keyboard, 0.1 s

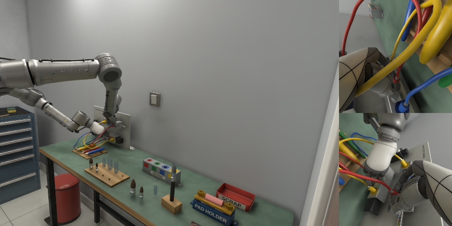R -348 400 1289, 28 91 29, -73 0 69, 1, tips 18 39 121, 20 63 123, 7 49 68, -11 47 60. L -414 510 1335, 37 69 62, -82 -6 57, 2, tips 18 -38 122, 19 -63 122, 7 -49 67, -11 -47 60. Base. Camera 567, 1 22 98, 100 -6 0

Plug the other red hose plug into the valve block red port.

R> d1 x1 L> j1 x2
